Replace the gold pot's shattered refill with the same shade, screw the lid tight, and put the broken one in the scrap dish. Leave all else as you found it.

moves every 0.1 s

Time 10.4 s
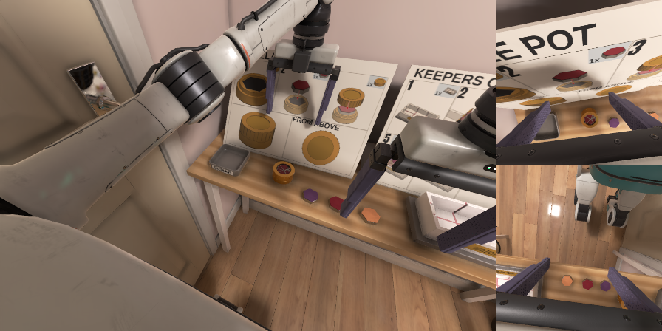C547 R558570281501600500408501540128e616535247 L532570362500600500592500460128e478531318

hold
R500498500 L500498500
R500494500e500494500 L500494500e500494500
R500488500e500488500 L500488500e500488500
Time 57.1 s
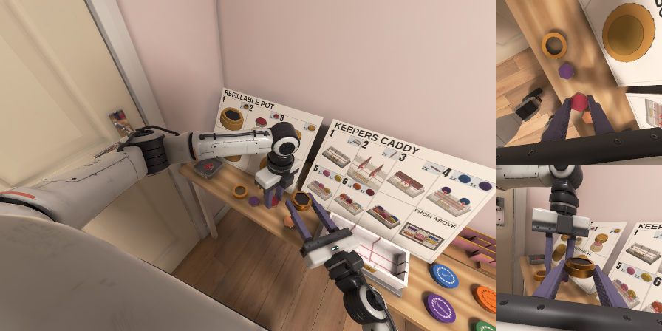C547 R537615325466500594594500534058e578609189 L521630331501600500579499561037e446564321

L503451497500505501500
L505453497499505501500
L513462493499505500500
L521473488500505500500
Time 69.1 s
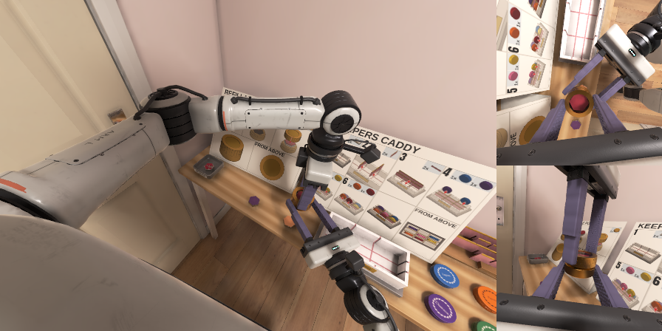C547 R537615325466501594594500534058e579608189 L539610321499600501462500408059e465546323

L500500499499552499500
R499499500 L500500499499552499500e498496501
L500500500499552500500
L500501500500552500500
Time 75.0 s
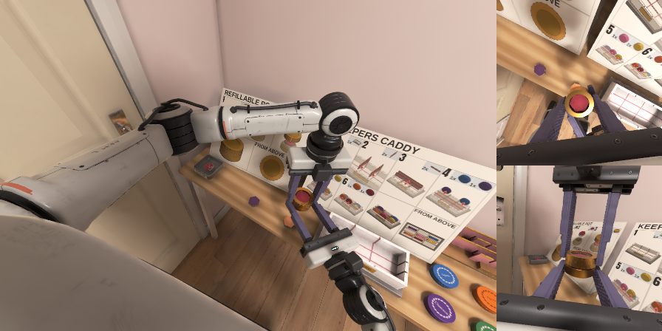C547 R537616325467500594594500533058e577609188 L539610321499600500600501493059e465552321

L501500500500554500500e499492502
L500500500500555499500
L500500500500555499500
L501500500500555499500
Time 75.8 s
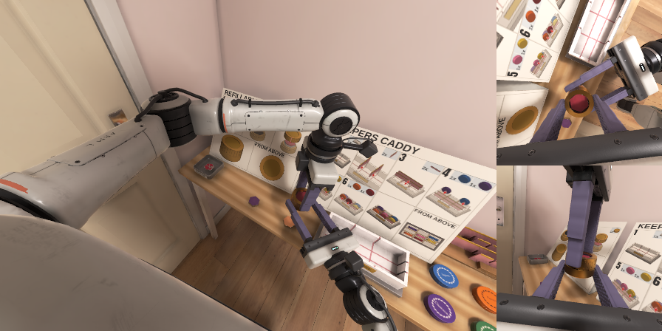C547 R537616325467500594594500533058e578609189 L539611321499600500485500401059e465547322

L501500500499555499500
L501500499500555499500
L500500499500555499500e500495501
L500500500500555500500
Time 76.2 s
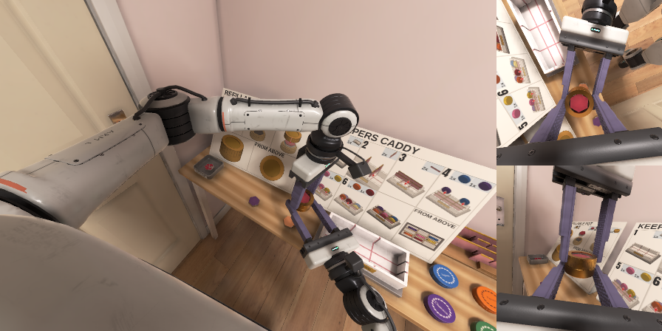C547 R537616325466500594594500534058e577609188 L539611321500600501417500444059e464546323

L500500500500555500500
L501500500499553500500
L501500500499544499500
L501500500500533499500e498497501
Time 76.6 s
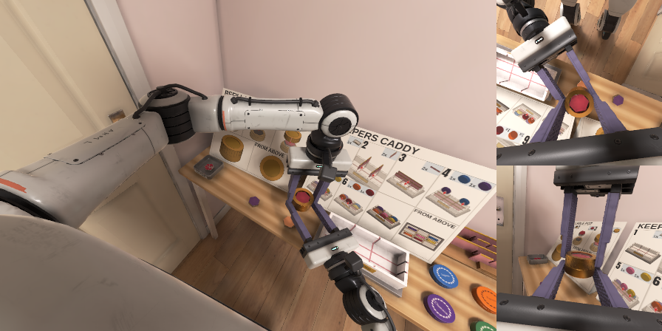C547 R537616325467500594594500533058e577609188 L539611321500600500401500512059e464545323

L500500499500524499500
L500499499500519500500
L501499500500518499500
L501500500499517499500
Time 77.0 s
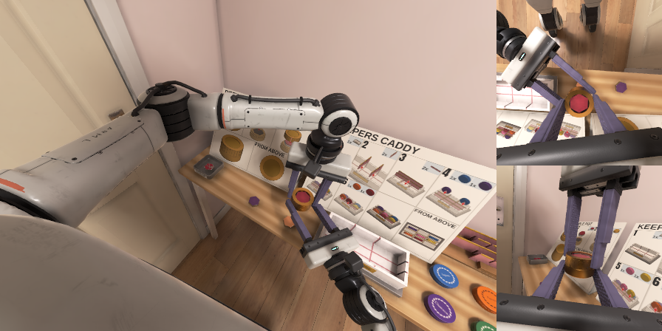C547 R537615325467500594594500533058e577609188 L539611321500600500409499541059e464544323

L501500500499514499500
L501500500500510499500
L500500499500508500500
L500500499500505500500
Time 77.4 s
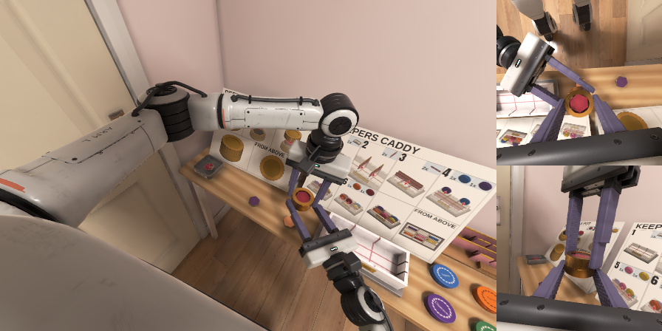C547 R537615325469500595595500531058e576609188 L539611321500600500413500550060e464544323

hold
hold
R499499500500497500531
hold
L500500500
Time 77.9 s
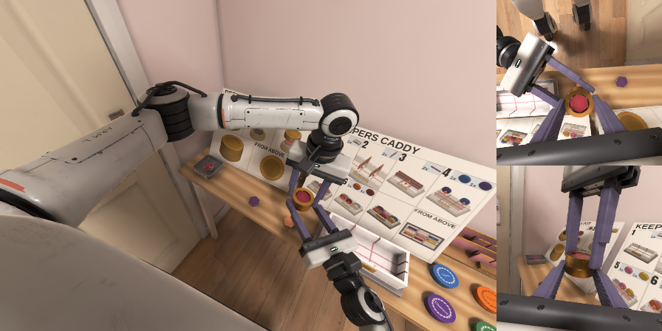C547 R538615325469500595595500531058e576609188 L539611321500600500413500550059e464544323

hold
hold
hold
R500501500
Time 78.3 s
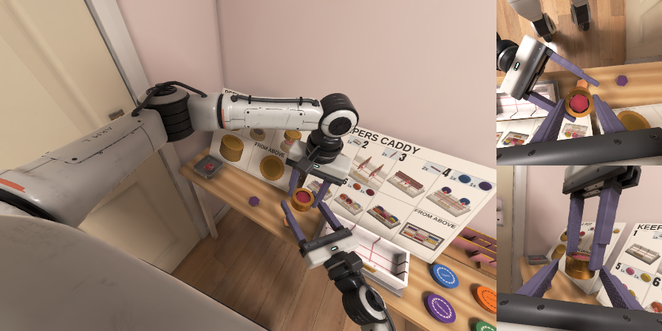C547 R537615325467500594594500533089e577609188 L539611321500600500415500552059e464544323

hold
hold
hold
R501500499
R501498497
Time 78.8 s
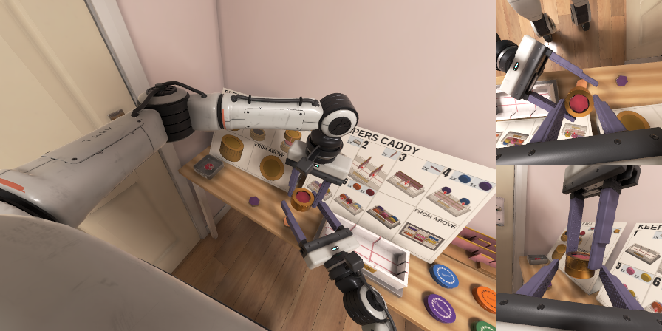C547 R537615325467500594594500533089e578609188 L539611321500600500415500552059e464544323

R502496492 L497501502
R504494488 L493503506
R506493485 L485507513500501500500
R506492485 L476511522500502500500
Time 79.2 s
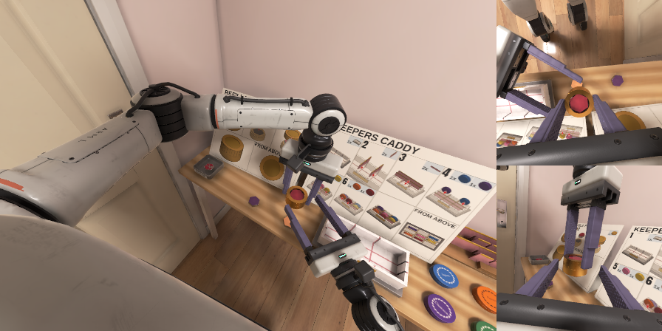C547 R539613319467500594594500533089e581607184 L535613325500600500415500553059e461545324

R505493487 L469515528e470504505
R503495491 L466516531500501500500e467503504
R502498495 L464517532500501500500e467505502
L463517532e469504501
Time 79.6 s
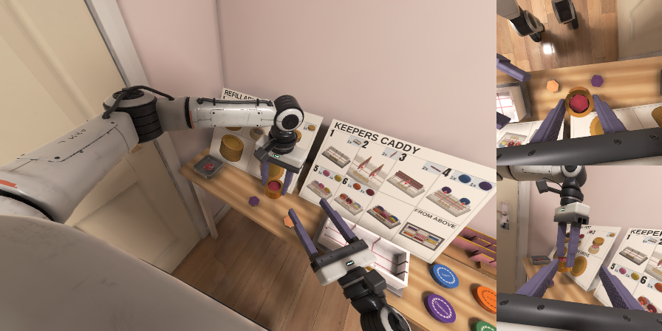C547 R541611316467500594594500533089e583605180 L519620338500600500416500554059e447547325

L463517533
L464517533500499500500
L465517532500498500500
L464517532501497500500
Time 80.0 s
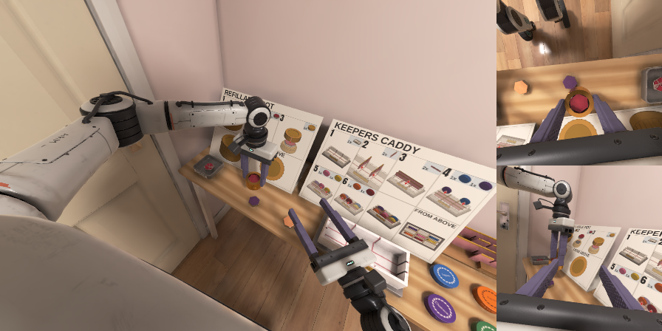C547 R541611316467500594594500533089e583605180 L504628352500600500415501553059e436549325

L468519529501497500500
L475522523
L484523515500499501500
L492523507
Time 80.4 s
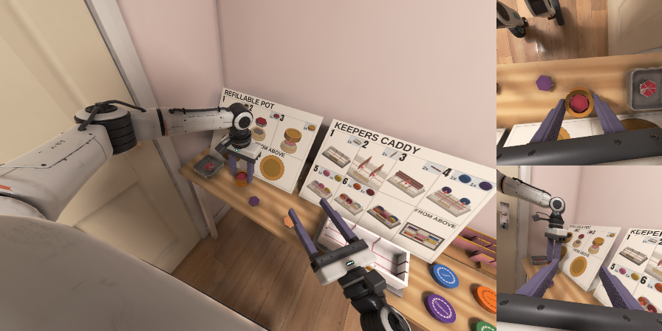C547 R541611316467500594594500533089e583605180 L494638361500600499414500550059e431553323

L498518502
L499511500
L500505500501500500515
hold
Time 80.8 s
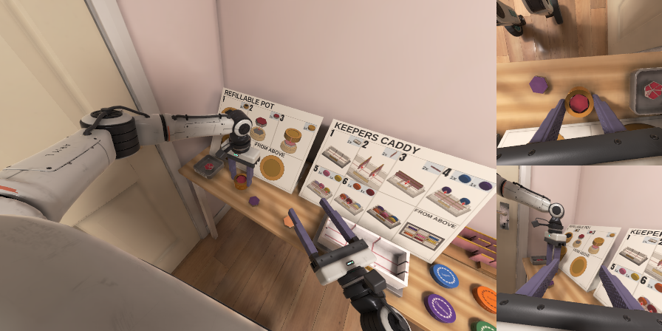C547 R541611316467500594594500533089e583605180 L494642362500600500414500550059e432556323

hold
hold
hold
hold
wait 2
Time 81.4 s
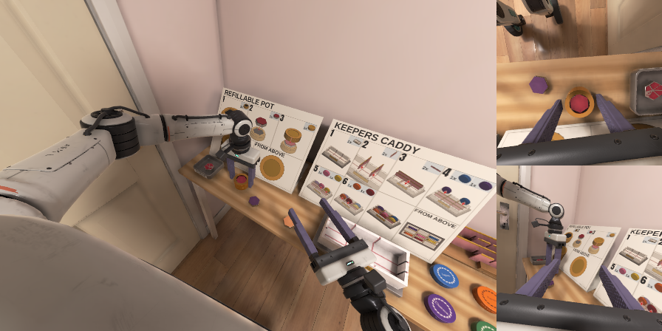C547 R541611316467500594594500533089e583605180 L494642361500600500414500550074e432556323

R500500500500500500520 L500494500
L500486500
L498475498e492485502
L496467495500499499536
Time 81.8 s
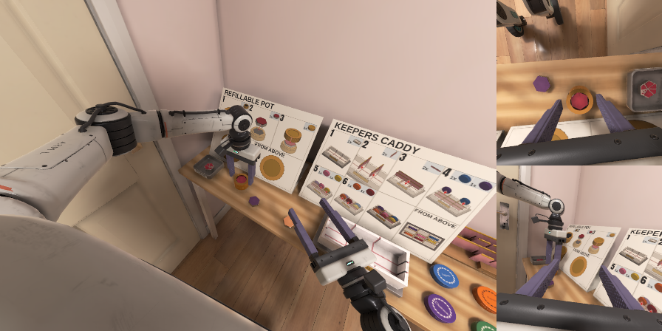C547 R541611316467500594594500533091e583605180 L494636361500600501414500550074e430553323

L493463490
L491464486499500500500
L492472488
L495482492
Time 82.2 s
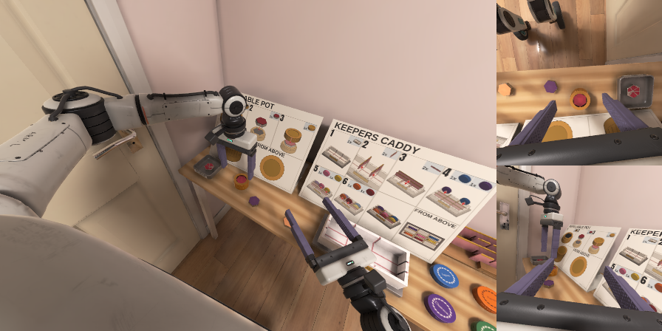C547 R541611316467500594594500533109e583605180 L490621356501600501413500550110e423546323

L497493496
L499498499
hold
hold
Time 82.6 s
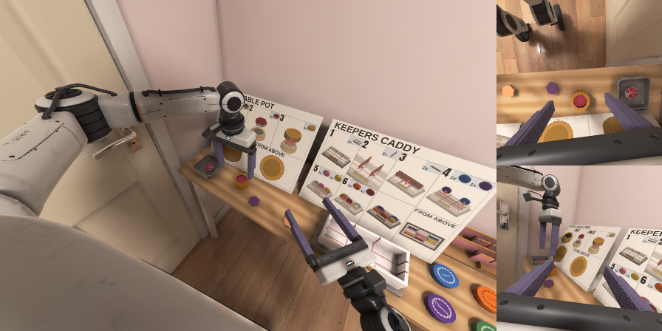C547 R541611316467500594594500533109e583605180 L490620355500600500413500550110e422545322

hold
hold
hold
hold
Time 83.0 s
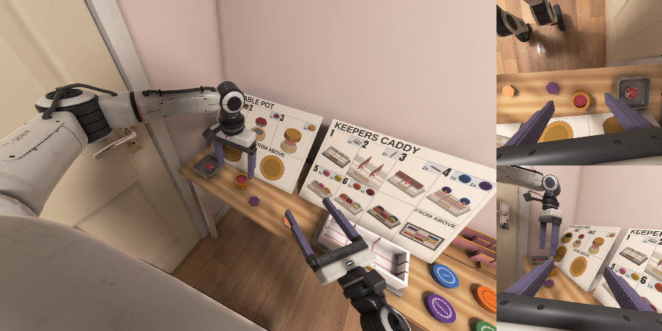C547 R541611316467500594594500533109e583605180 L490620355500600500413500550110e422545323

hold
hold
hold
hold
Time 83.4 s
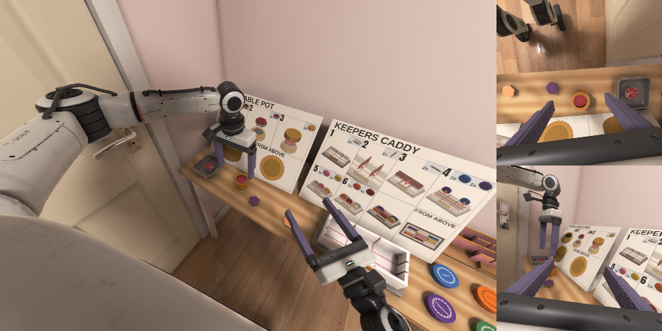C547 R541611316467500594594500533109e583605180 L490620355500600500413500550110e422545323

done
